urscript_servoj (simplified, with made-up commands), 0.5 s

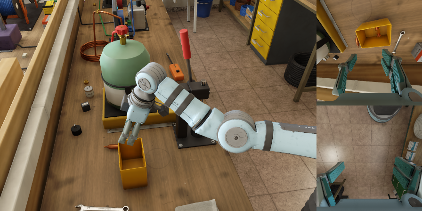R joints 70 0 46 0 -115 0, 552 -212 146, 0 0 -100, 0 100 0, 120. L joints 63 67 41 25 -95 29, 329 740 219, 19 32 -93, -97 18 -14, 67. Torso joints 408. Camera -258 717 804, 76 -9 -65, -14 -99 -2
right: servoj([1.2134, -0.0008, 0.7969, -0.0012, -2.0110, 0.0008])
right: rq_move(0)
left: servoj([1.0957, 1.1724, 0.7094, 0.4400, -1.6524, 0.5072])
left: rq_move(113)
set_torso([0.408])

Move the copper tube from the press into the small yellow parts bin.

right: servoj([1.2134, -0.0003, 0.7969, -0.0001, -2.0113, 0.0008])
left: servoj([1.2901, 1.1299, 0.6294, 0.2637, -1.6879, 0.4324])
left: rq_move(102)
